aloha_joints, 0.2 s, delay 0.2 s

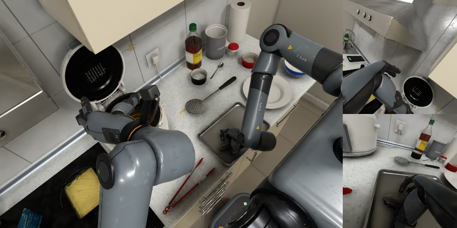R joints 83 34 -122 125 -159 78 -10, 348 -74 9, 12 31 -94, 89 -46 -4, 30, tips 17 14 110, 27 78 111, 6 44 74, -13 41 66. L joints 14 77 42 135 -114 91 -66, 457 262 568, 76 -49 -43, -55 -84 0, 96, tips 17 13 122, 29 -106 123, 6 -107 125, -18 -107 121. Torso joints 810. Camera 121 329 941, 48 -30 -83, -66 -74 -11
[0.250, 1.337, 0.725, 2.349, -1.992, 1.583, -1.158, 1.00, 0.017, 0.013, 0.122, 0.029, -0.106, 0.123, 0.006, -0.107, 0.125, -0.018, -0.107, 0.121, 1.450, 0.596, -2.134, 2.190, -2.775, 1.363, -0.182, 0.31, 0.017, 0.014, 0.110, 0.027, 0.078, 0.111, 0.006, 0.044, 0.074, -0.013, 0.041, 0.066, 0.810]

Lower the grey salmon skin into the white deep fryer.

[0.251, 1.339, 0.721, 2.348, -1.993, 1.581, -1.157, 1.00, 0.017, 0.013, 0.122, 0.029, -0.106, 0.123, 0.006, -0.107, 0.125, -0.018, -0.107, 0.121, 1.434, 0.586, -2.139, 2.173, -2.787, 1.360, -0.179, 0.29, 0.017, 0.015, 0.108, 0.027, 0.078, 0.109, 0.006, 0.044, 0.075, -0.013, 0.040, 0.067, 0.810]
